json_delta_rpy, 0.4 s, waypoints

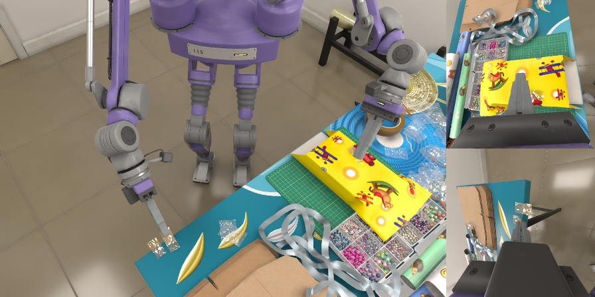R 678 -58 762, 50 44 -75, -56 -49 -66, 0. L 466 385 846, 57 -26 -78, -63 -74 -22, 0. Camera 1004 118 1537, -60 -7 -80, -11 99 0

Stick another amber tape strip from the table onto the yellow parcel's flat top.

{"right": {"position": {"x": 7.5, "y": 6.9, "z": 34.4}, "rotation": {"roll": -0.2, "pitch": 0.1, "yaw": 0.0}, "grip": 0.01}, "left": {"position": {"x": 0.0, "y": 0.1, "z": -0.1}}}
